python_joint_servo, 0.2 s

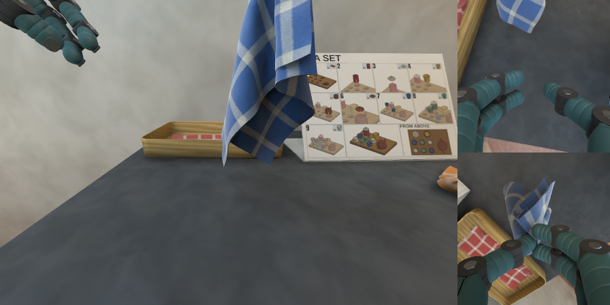R joints 138 54 -75 103 122 -98 -60, 400 -48 1109, 0 0 -100, -79 61 0, 0, tips 0 -7 144, 12 6 145, -12 6 145. L joints 113 103 -73 136 -54 56 -118, 366 158 1019, 9 -57 -82, -99 -15 0, 18, tips 0 18 145, 12 -17 147, -12 -17 147. Torso joints 410. Base. Head 0 23. Camera 192 0 975, 92 0 -39, 0 -100 0
right.servo_j([2.417, 0.950, -1.307, 1.799, 2.133, -1.708, -1.050])
right.gripper.move(0.000)
right.move_thumb(0.000, -0.007, 0.144)
right.move_index(0.012, 0.006, 0.145)
right.move_middle(-0.012, 0.006, 0.145)
left.servo_j([1.969, 1.793, -1.283, 2.366, -0.941, 0.986, -2.052])
left.gripper.move(0.018)
left.move_thumb(0.000, 0.018, 0.145)
left.move_index(0.012, -0.017, 0.147)
left.move_middle(-0.012, -0.017, 0.147)
torso.move(0.410)
base.move(0.000, 0.000, 0.000)
head.move(0.000, 0.399)

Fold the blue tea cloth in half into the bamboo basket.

right.servo_j([2.463, 0.954, -1.341, 1.744, 2.159, -1.724, -0.961])
right.move_thumb(0.000, -0.001, 0.141)
right.move_index(0.012, 0.002, 0.144)
right.move_middle(-0.012, 0.002, 0.143)
left.servo_j([1.955, 1.819, -1.281, 2.361, -0.898, 0.933, -2.091])
left.move_thumb(0.000, 0.019, 0.146)
head.move(0.000, 0.400)
